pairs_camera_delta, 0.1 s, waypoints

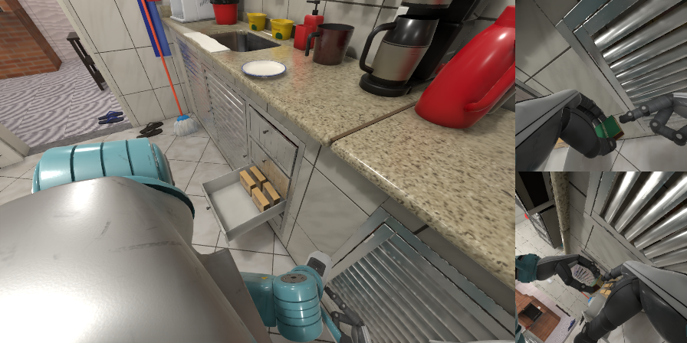R 153 345 419, -88 -40 27, 48 -66 58, 70, tips 15 -12 123, 21 106 124, 5 40 64. L 146 276 458, 9 71 70, -55 62 -56, 31, tips 15 -22 124, 21 -68 125, 4 -69 126. Camera 829, 0 -67 -74

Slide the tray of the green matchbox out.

R: position x=-21 y=-11 z=+10 rotation rx=+0.5 ry=-0.3 rz=+0.4 grip=-1 thumb thumb_x=+0 thumb_y=+0 thumb_z=+0 index index_x=+0 index_y=+0 index_z=+0 middle middle_x=+0 middle_y=+0 middle_z=+0 | L: position x=+0 y=+0 z=+0 grip=-14 thumb thumb_x=+1 thumb_y=-16 thumb_z=-3 index index_x=-1 index_y=+10 index_z=-2 middle middle_x=+0 middle_y=+5 middle_z=-1
